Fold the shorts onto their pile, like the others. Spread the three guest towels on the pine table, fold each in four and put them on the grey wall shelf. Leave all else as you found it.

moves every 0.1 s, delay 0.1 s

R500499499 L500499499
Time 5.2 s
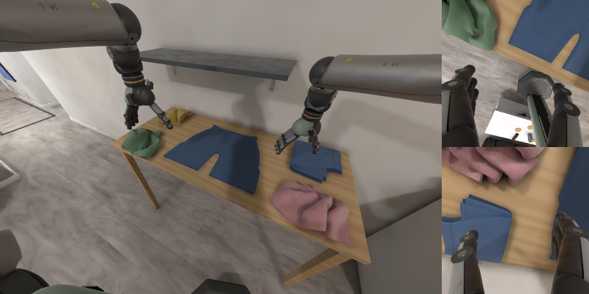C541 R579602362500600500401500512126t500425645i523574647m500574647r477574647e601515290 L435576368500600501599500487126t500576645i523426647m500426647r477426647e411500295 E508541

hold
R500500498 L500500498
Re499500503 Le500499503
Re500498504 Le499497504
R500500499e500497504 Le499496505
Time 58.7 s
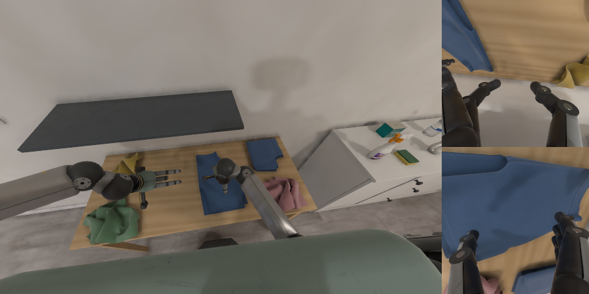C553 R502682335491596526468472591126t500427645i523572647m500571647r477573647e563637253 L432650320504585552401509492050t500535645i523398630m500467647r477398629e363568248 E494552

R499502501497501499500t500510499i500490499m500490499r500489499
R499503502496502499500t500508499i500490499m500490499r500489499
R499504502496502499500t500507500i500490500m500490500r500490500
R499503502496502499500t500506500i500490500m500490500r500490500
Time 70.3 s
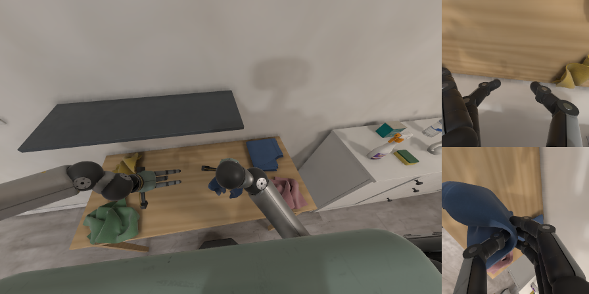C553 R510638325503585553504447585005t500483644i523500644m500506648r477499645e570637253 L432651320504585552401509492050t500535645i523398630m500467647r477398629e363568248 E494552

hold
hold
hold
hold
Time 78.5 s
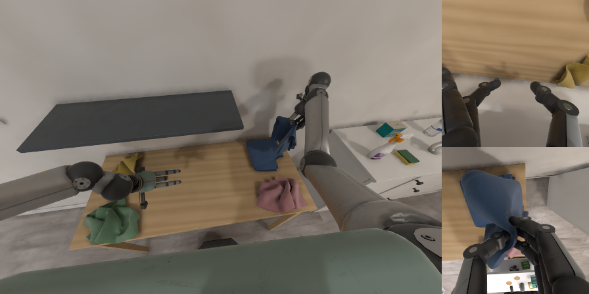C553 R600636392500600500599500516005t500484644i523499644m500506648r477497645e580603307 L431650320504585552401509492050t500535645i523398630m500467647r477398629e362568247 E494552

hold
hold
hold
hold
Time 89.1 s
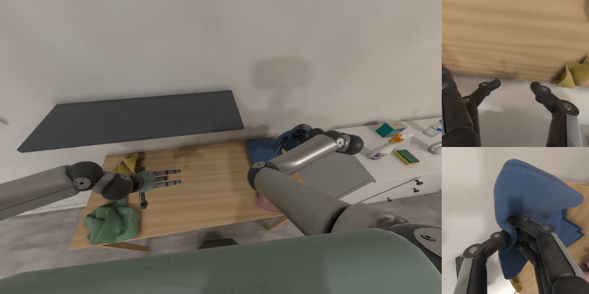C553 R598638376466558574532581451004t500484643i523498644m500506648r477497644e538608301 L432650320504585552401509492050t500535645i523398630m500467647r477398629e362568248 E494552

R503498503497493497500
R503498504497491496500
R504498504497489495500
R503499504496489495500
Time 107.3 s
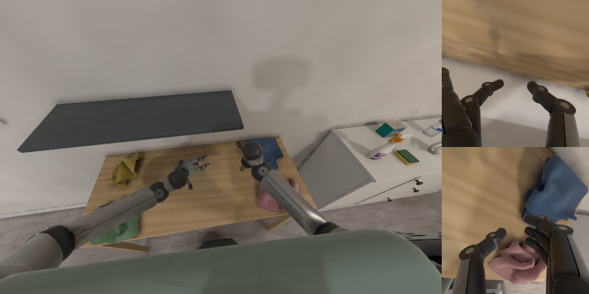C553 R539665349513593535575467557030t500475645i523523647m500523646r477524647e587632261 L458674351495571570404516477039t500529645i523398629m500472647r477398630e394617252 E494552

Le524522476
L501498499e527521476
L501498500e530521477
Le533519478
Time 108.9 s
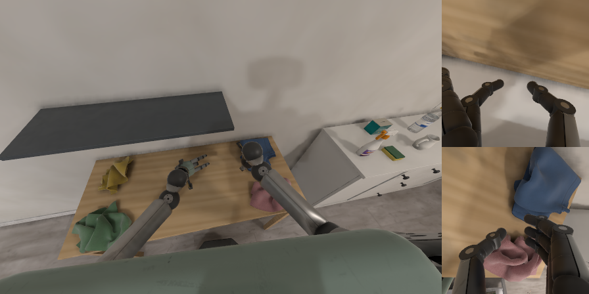C552 R540665350514592535575466557030t500475645i523523647m500523646r477523647e592632262 L459674352496571571404517477039t500529645i523398629m500472647r477398630e423634236 E494552

B514442448
B513444448
B512448451
B511456459
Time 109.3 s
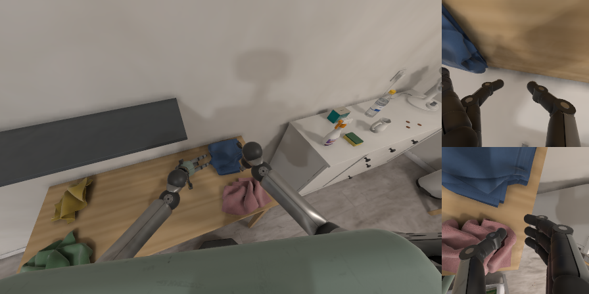C553 R539666349513593535575467557030t500475645i523523647m500523646r477523647e586632260 L457674351495571570404516477039t500529645i523398629m500472647r477398630e417634231 E494552

B509467469
B505479481
hold
hold
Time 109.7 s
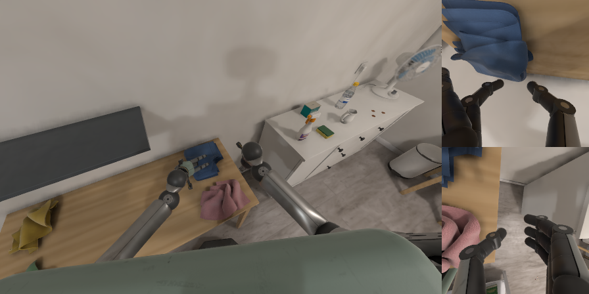C553 R538666349513593535575468558030t500475645i523523647m500523646r477523647e584632260 L456674351494571570404515477039t500529645i523398629m500472647r477398630e415634231 E494552

hold
hold
hold
hold
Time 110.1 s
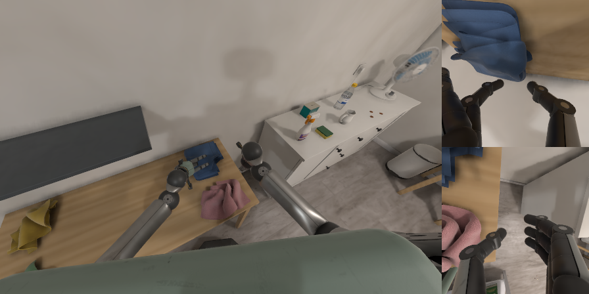C552 R539665350514593535575467557030t500475645i523523647m500523646r477523647e588632262 L458674352495571571404516477039t500529645i523398629m500472647r477398630e418634233 E494552

hold
hold
hold
hold
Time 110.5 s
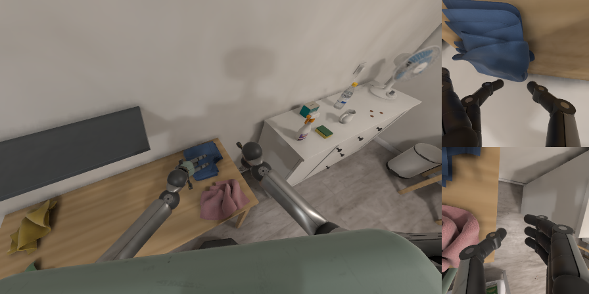C553 R539665350513593535575467557030t500475645i523523647m500523646r477523647e586632261 L457674351495571570404516477039t500529645i523398629m500472647r477398630e417634232 E494552

Le496499503
Le484493511
L501499499e474487518
Le471485521
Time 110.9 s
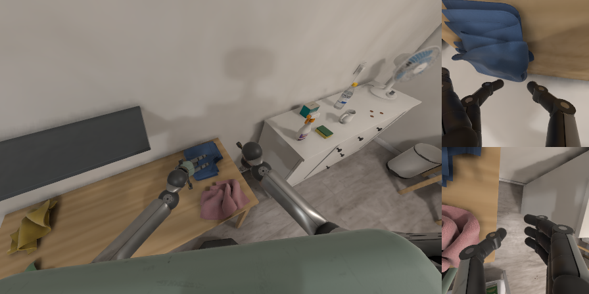C553 R539665350513593535575467557030t500475645i523523647m500523646r477523647e586632261 L457674351495571570404516477039t500529645i523398629m500472647r477398630e414632234 E494552

Le473484521
L500500498e476483521
Le479482520
L502500501499500500500e489489516
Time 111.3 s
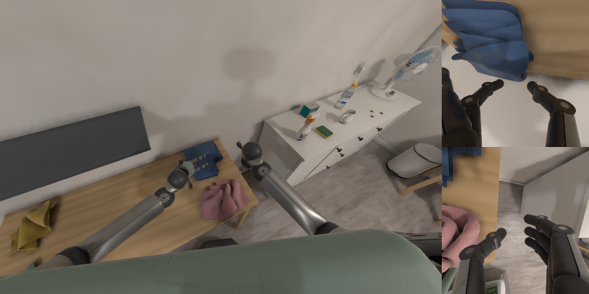C553 R539665350514593535575467557030t500475645i523523647m500523646r477523647e587632261 L458674352495570571404516477039t500529645i523398629m500472647r477398630e402625243 E494552

L505499504497500500500e503499510
L509499508496499500500
L512498513495498500500
L515499516494498500500
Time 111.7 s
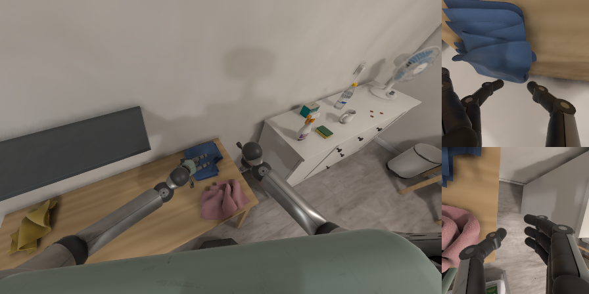C553 R539665349514593535575467557030t500475645i523523647m500523646r477523647e587632261 L459674354494573568404515476039t500529645i523398629m500472647r477398630e401623249 E494552

L517498518494498501500
L517498520493498501500
L517498520493498500500
L517499519493497500500
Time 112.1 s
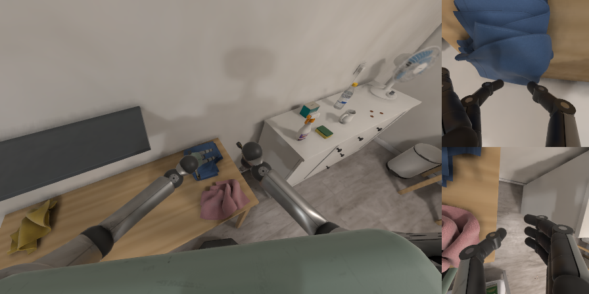C553 R539665349514593535575467557030t500475645i523523647m500523646r477523647e587632261 L466674362491579561405512471039t500529645i523398629m500472647r477398630e414627256 E494552

L517498519493497501500
L516498519493497501500
L516498519493498500500
L516499519493498500500
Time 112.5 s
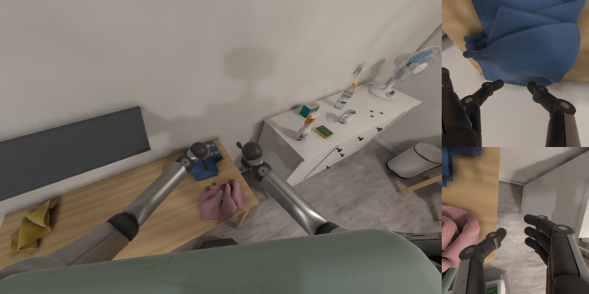C553 R539665349514593535575467557030t500475645i523523647m500523646r477523647e587632261 L473674370489585551406508466039t500529645i523398629m500472647r477398630e429627266 E494552

L515500519494498500500
L515502519494497500500
L515505518494497499500
L515507518494498499500
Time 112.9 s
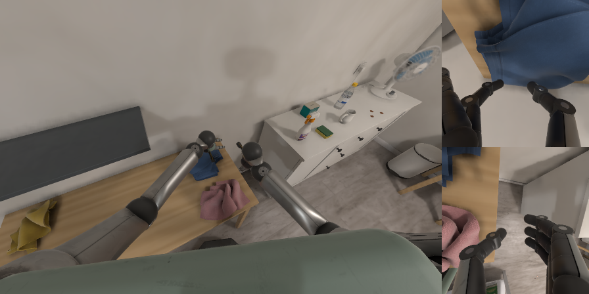C553 R539665349514593535575467557030t500475645i523523647m500523646r477523647e587632261 L480675379487590541407504462039t500529645i523398629m500472647r477398630e442622277 E494552

L514510518494498500500
L513510517495498500500
L511510514496499499500
L508508511497499499500
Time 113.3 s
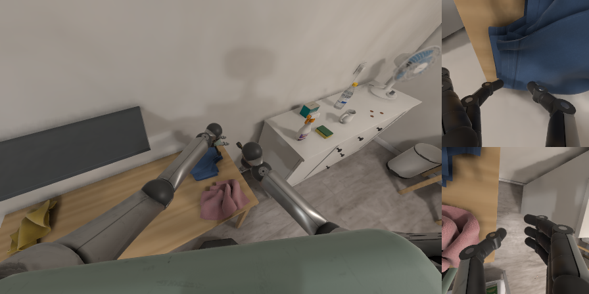C553 R539665349513593535575467557030t500475645i523523647m500523646r477523647e587632261 L487680387486594532409501459039t500529645i523398629m500472647r477398630e455612288 E494552

L505505507497499499500
L502501503
L500499500
hold
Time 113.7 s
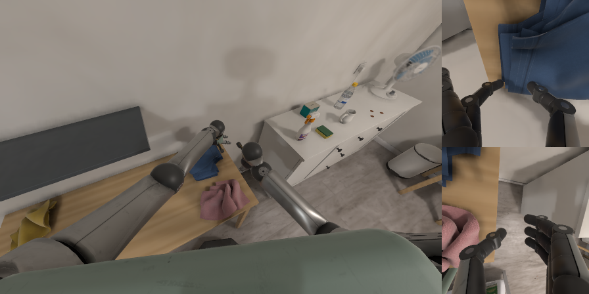C553 R539666349513593535575467557030t500475645i523523647m500523646r477523647e586632261 L490683391487595528409500458039t500529645i523398629m500472647r477398630e463601295 E494552

hold
hold
hold
L498498497
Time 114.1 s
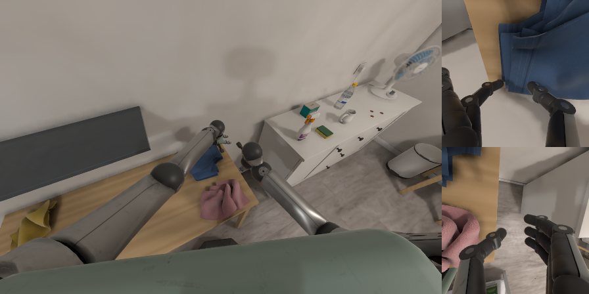C553 R539665349513593535575467557030t500475645i523523647m500523646r477523647e587632261 L490683391487595528409500458039t500529645i523398629m500472647r477398630e463601295 E494552

hold
hold
L498502497
L498505497
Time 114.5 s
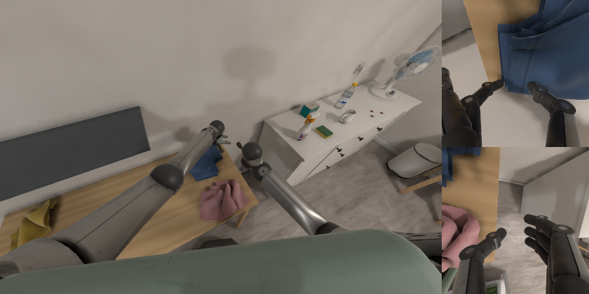C553 R539665349513593535575467557030t500475645i523523647m500523646r477523647e587632261 L489683391487595528409500458039t500529645i523398629m500472647r477398630e462602294 E494552

L497506497
L497506498
L497506497
L498505497
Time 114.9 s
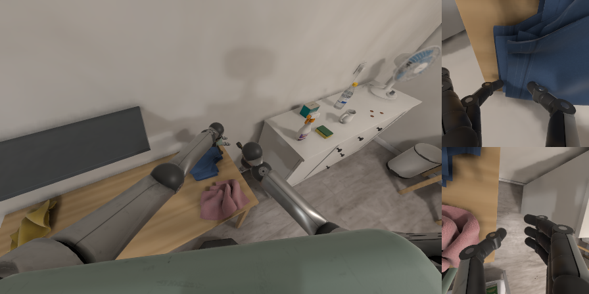C553 R539665349513593535575467557030t500475645i523523647m500523646r477523647e586632261 L489687390487595528409500458039t500529645i523398629m500472647r477398630e463602294 E494552

L497506496
L497506497
L497504497
hold
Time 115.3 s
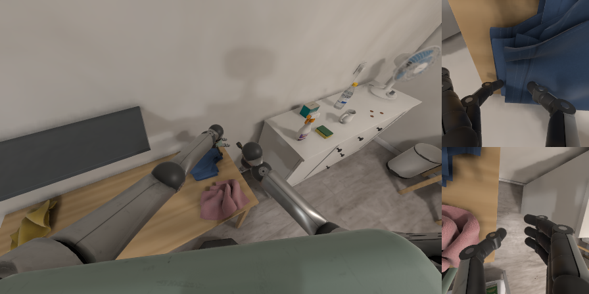C553 R539665349513593535575467557030t500475645i523523647m500523646r477523647e587632261 L488689390487595528409500458039t500529644i523398629m500472647r477398630e464601295 E494552

Lt500501501
hold
Lt500500501m500502500r500499499
Lt500496500m500505500
hold
Lt500495500m500505500
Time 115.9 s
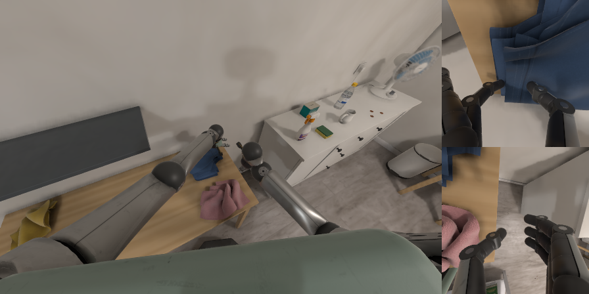C553 R539665349513593535575467557030t500475645i523523647m500523646r477523647e586632261 L488689390487595528409500458036t500528645i523398629m500475647r477399631e464600295 E494552

Lm500505500
Lt500496500m500505500
Lt500496500m500505500
Lt500496500m500505500
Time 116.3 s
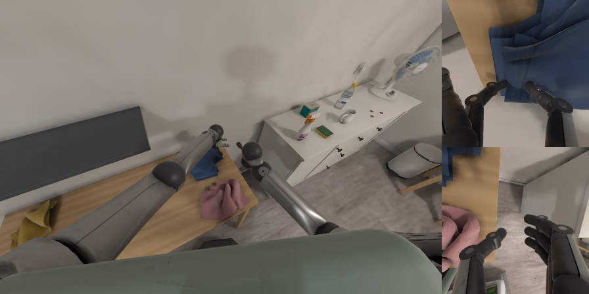C553 R539665349513593535575467557030t500475645i523523647m500523646r477523647e586632261 L488689390487595528409500458027t500525645i523398629m500480647r477399631e464600295 E494552

Lt500496500m500505500
Lt500496500m500505500
Lt500496500m500505500
Lt500496500m500505500
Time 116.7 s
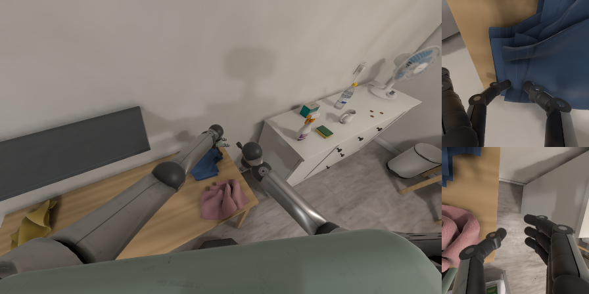C553 R539665349513593535575467557030t500475645i523523647m500523646r477523647e586632261 L488689390487595528409500458020t500523645i523398629m500485647r477399631e464600295 E494552

Lt500495500m500506500
Lm500506500
Lt500495500m500506500
Lt500495500m500507499
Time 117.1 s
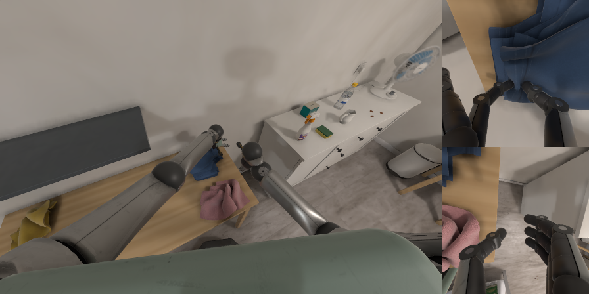C553 R539665349513593535575467557030t500475645i523523647m500523646r477523647e586632261 L488689390487595528409500458012t500520645i523398629m500491647r477399631e464600295 E494552

Lt500499500m500507499
Lm500507499
Lt500493498i500501501m500510496r500499499
Lt500482493i500505504m500524486r500501501
Lt500473488i500506505m500534475r500504504
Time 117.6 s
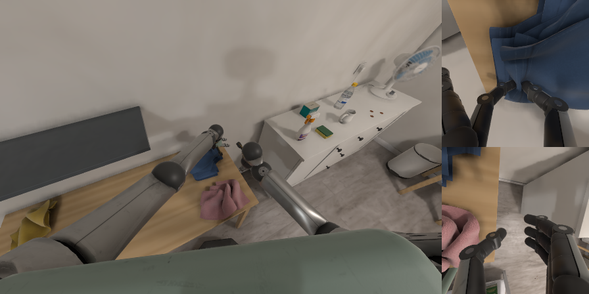C553 R539665349513593535575467557030t500475645i523523647m500523646r477523647e586632261 L488689390487595528409500458007t500520645i523398629m500496648r477399631e464600295 E494552

Lt500473487i500506505m500532475r500507506
Li500506505r500508506
Li500506505r500506505
Li500507505r500506504
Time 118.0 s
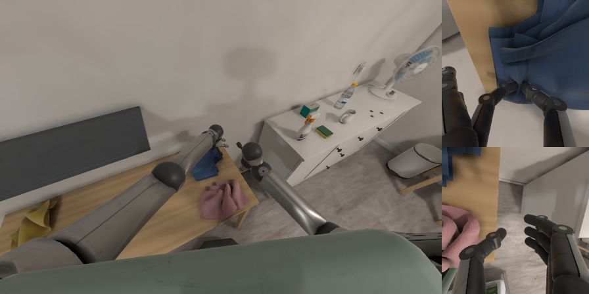C553 R539665349513593535575467557030t500475645i523523647m500523646r477523647e587632261 L488689390487595528409500458000t500517645i523404635m500500645r477405636e464600295 E494552

Li500507504
hold
Li500505503
Li500507504
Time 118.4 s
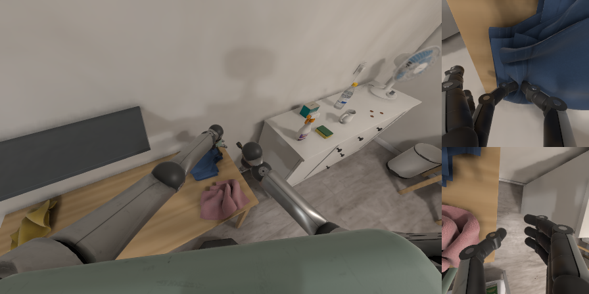C553 R539665349513593535575467557030t500475645i523523647m500523646r477523647e586632261 L488689390487595528409500458000t500517645i523413640m500500645r477415642e464600295 E494552

Li500507504
L498498497i500504502
L497495496501500500500i500503501
L495491495503500499500
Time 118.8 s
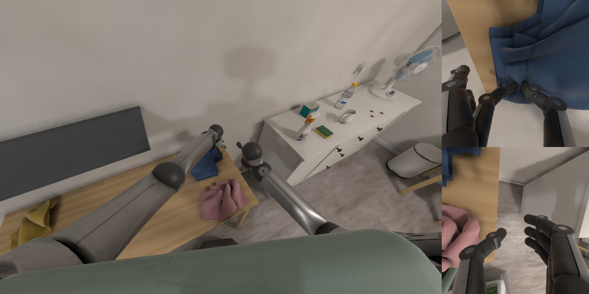C553 R539665349513593535575467557030t500475645i523523647m500523646r477523647e586632261 L488689390487595528409500458000t500517645i523419644m500500645r477416643e463601295 E494552

L494486495504500499500i500502501
L492484494504501499500i500502501
L491483493504501499500
L489485493505500498500
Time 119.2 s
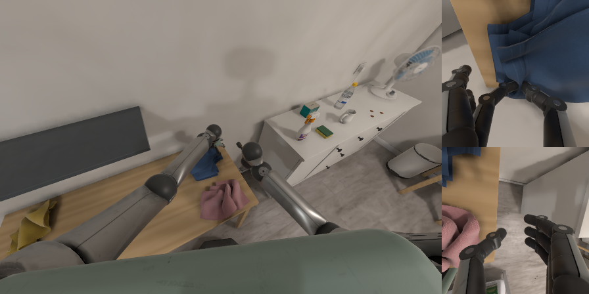C553 R539665349513593535575467557030t500475645i523523647m500523646r477523647e587632261 L486684388488594533409503459000t500517645i523421645m500500645r477416643e455611288 E494552

L489485493507501497500
L488486492508501496500
L487487492509501496500
L487489492508501496500
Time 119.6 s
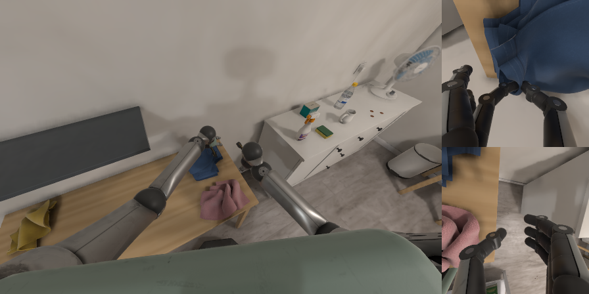C553 R539665349513593535575467557030t500475645i523523647m500523646r477523647e586632261 L481677386492590542409511460000t500517645i523422645m500500645r477416643e446619280 E494552

L488491493507501497500
L491493495505501497500
L494495496504501498500
L497497497
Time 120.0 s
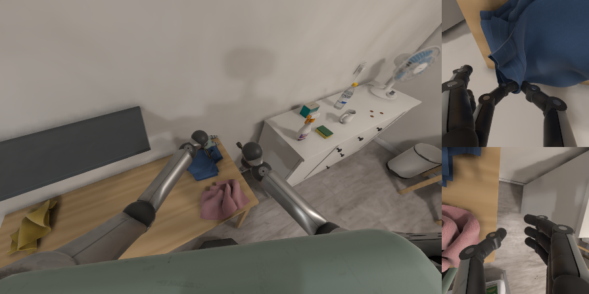C553 R539665349513593535575467557030t500475645i523523647m500523646r477523647e587632261 L477673384497586551409519463000t500517645i523422645m500500645r477416643e439625272 E494552

hold
hold
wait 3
L500500500
hold
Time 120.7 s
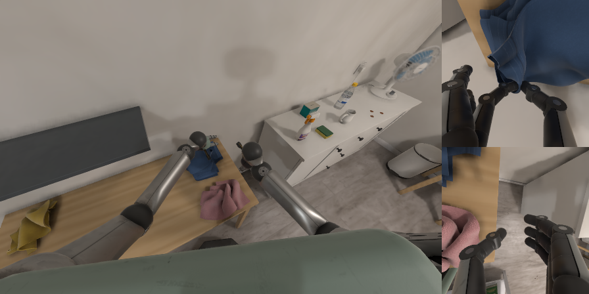C553 R539665349513593535575467557030t500475645i523523647m500523646r477523647e587632261 L476673383498585553409520464000t500517645i523422645m500500645r477416643e437625271 E494552

hold
hold
hold
L498497498501500499500
L496494497503500498500
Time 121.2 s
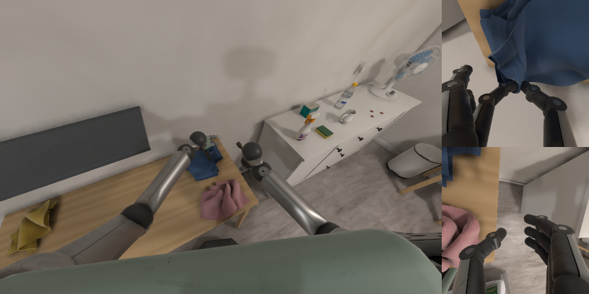C553 R539665349513593535575467557030t500475645i523523647m500523646r477523647e587632261 L476673383498585553409521464000t500517645i523422645m500500645r477416643e437625271 E494552

L494492495505500497500
L492489494507500496500
L490488493509501496500
L487487493510501495500
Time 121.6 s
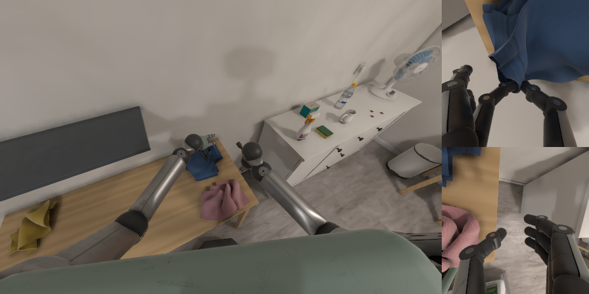C553 R539665349513593535575467557030t500475645i523523647m500523646r477523647e587632261 L473669382502580560410528466000t500517645i523422645m500500645r477416643e434628266 E494552

L486488492510500495500
L486490491510500495500
L486492491510501495500
L486493491509501495500
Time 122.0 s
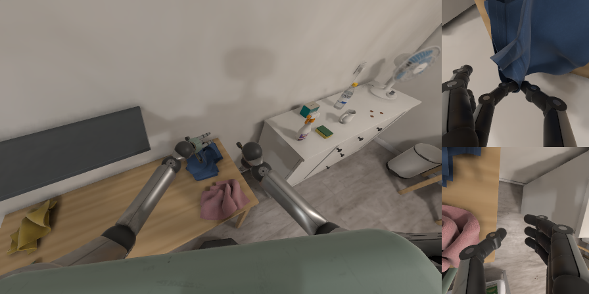C553 R539665349513593535575467557030t500475645i523523647m500523646r477523647e587632261 L467664379508569572412539472000t500517645i523422645m500499645r477416643e426631257 E494552

L484495491507501494500
L483496491506502494500
L481496490505502495500
L480496489505502495500
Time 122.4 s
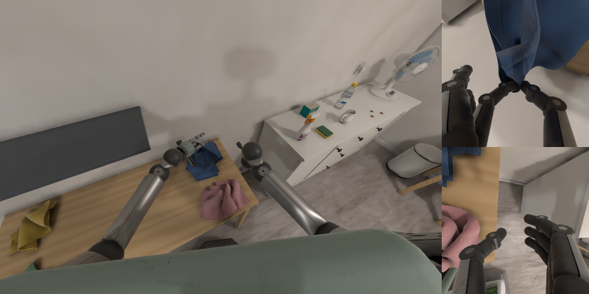C553 R539665349513593535575467557030t500475645i523523647m500523646r477523647e587632261 L461662376514561578415548477000t500516645i523422645m500499645r477416643e420632247 E494552

L480497489505503495500
L479498489505503495500
L479498489505502494500
L480498489504502494500
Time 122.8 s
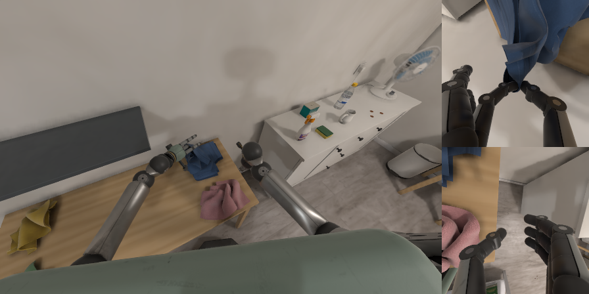C553 R539665349513593535575467557030t500475645i523523647m500523646r477523647e587632261 L451661371522553582419557485000t500516645i523422645m500499645r477416643e413632238 E494552

L480499489503502496500
L480500490502502496500
L481501490499502497500
L481503490497501499500
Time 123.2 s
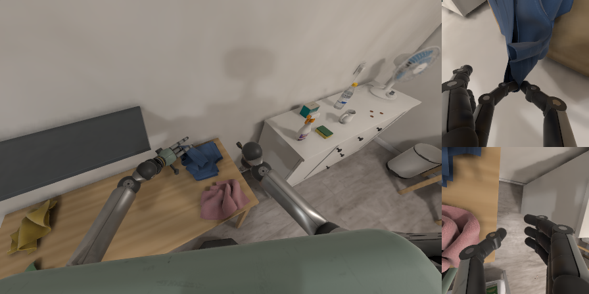C553 R539665350514593535575467557030t500475645i523523647m500523646r477523647e587632261 L443661367528548583423563490000t500516645i523422645m500499645r477416643e407630232 E494552

L481505490496501500500
L481507490496501500500
L482509491496501499500
L482511491496501499500
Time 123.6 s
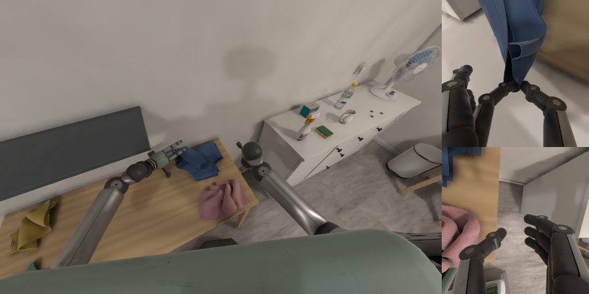C553 R539665350514593535575467557030t500475645i523523647m500523646r477523647e587632261 L435663363529552580423562488000t500516645i523422645m500499645r477416643e402627229 E494552

L483511491496502499500
L484511491496502500500
L485511492495501500500
L486512492495500501500
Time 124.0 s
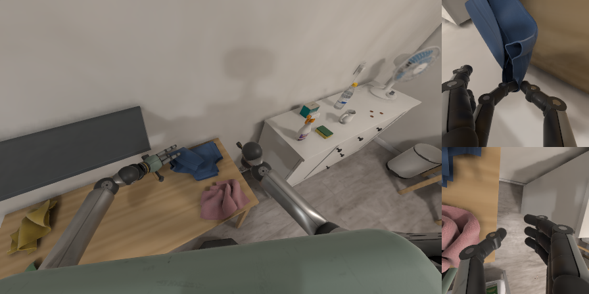C553 R539665350514593535575467557030t500475645i523523647m500523646r477523647e587632261 L427669359532557576423563485000t500516645i523422645m500499645r477416643e397624229 E494552

L487514493494500501500
L489515494494501501500
L490514495495501501500
L492514495496500501500
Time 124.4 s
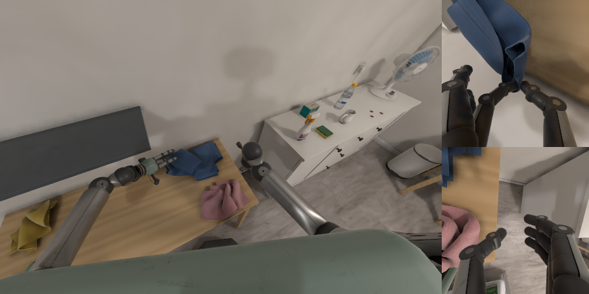C553 R539665350514593535575467557030t500475645i523523647m500523646r477523647e587632261 L421676356532564570423560481000t500516645i523422645m500499645r477416643e394622230 E494552

L495510496497500501500
L497507497498500501500
hold
L500500499
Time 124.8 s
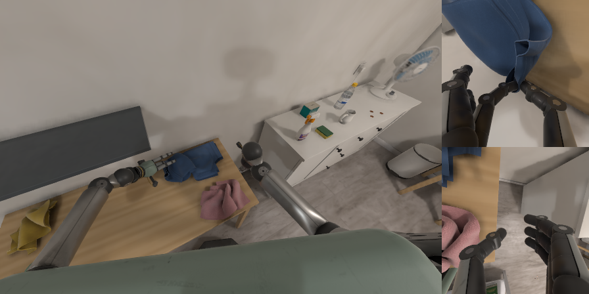C553 R539665350514593535575467557030t500475645i523523647m500523646r477523647e587632261 L419681355531567567422559478000t500516645i523422645m500499645r477416643e394621231 E494552

hold
hold
hold
hold
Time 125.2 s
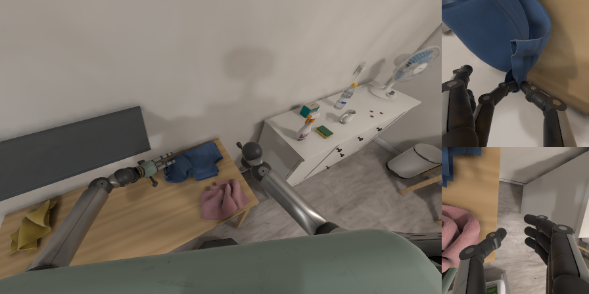C553 R539665350514593535575467557030t500475645i523523647m500523646r477523647e587632261 L419681355531567567422559478000t500516645i523422645m500499645r477416643e394621231 E494552

L502498499
hold
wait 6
Rt500497501i500504501m500502501r500504501
Rt500485504i500517503m500514504r500517503
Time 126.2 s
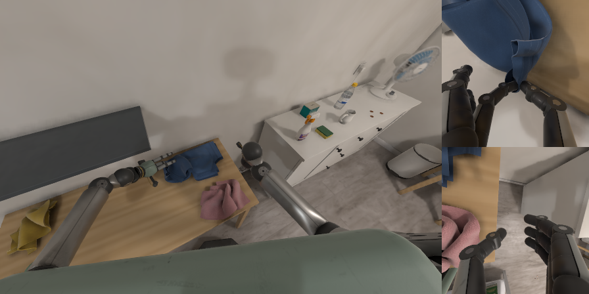C553 R539665350514593535575467557030t500475645i523523647m500523646r477524647e587632261 L419681355531567567422559478000t500516645i523422645m500499645r477416643e394621231 E494552

Rt500470504i500547500m500533504r500551499
Rt500457500i500567487m500542500r500563490
Rt500460496m500538496r500555484
Rt500474495i500531486
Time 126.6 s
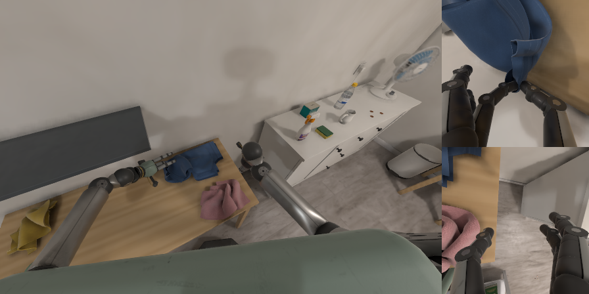C553 R539665350514593535575467557095t500445650i523576645m500558650r477576645e587632261 L419681355531567567422559478000t500516645i523422645m500499645r477416643e394621231 E494552

Rt500486496i500514491r500513491
Rt500493498i500509493m500503499r500510492
Rt500496499i500508494
R498498499t500507500m500497500
